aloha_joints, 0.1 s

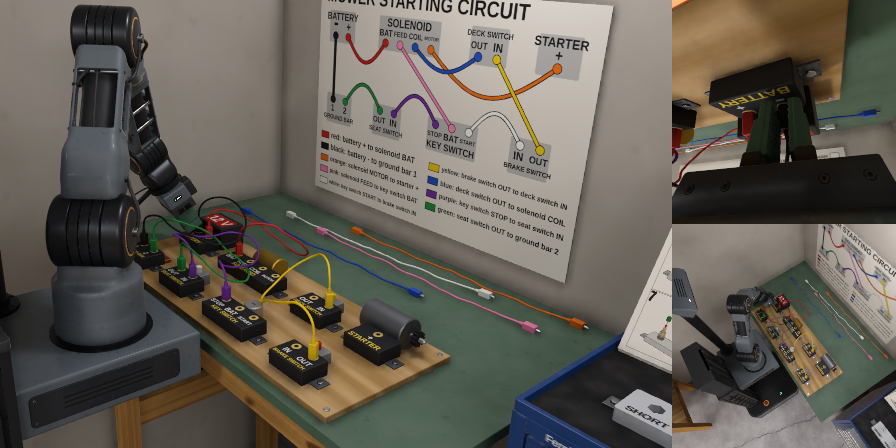R joints -52 23 121 -53 33 107, 385 289 914, 49 -8 -87, 16 99 0, 12. Torso joints 492. Base. Camera -314 -972 1448, 62 70 -35, 76 -65 4
[-0.916, 0.409, 2.105, -0.929, 0.574, 1.862, 0.13, 0.492, 0.000, 0.000, 0.000]

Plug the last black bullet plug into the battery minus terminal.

[-0.909, 0.411, 2.104, -0.904, 0.566, 1.834, 0.29, 0.491, 0.000, 0.000, 0.000]
